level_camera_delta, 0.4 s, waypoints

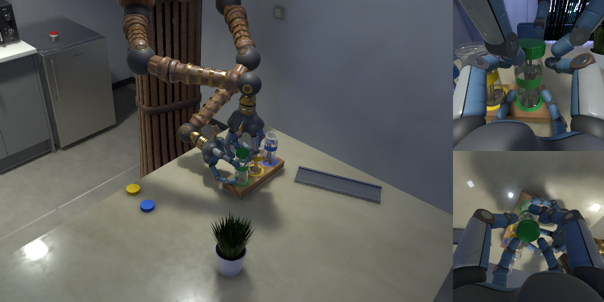R 116 935 1307, 0 100 0, -49 0 87, 66, tips 0 -43 179, 43 0 179, 0 43 179, -43 0 179. L 113 1017 1312, 77 12 -62, -38 -70 -61, 97, tips 0 59 179, 58 -1 178, 0 -58 179, -59 0 179. Base. Camera 1123, 3 58 81, 100 -6 0

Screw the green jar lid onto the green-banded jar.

R499503500500448500501i499500500m500500500r500500500 L500500500500500500490t500498501i498500501m500504500r504500500 B500500500
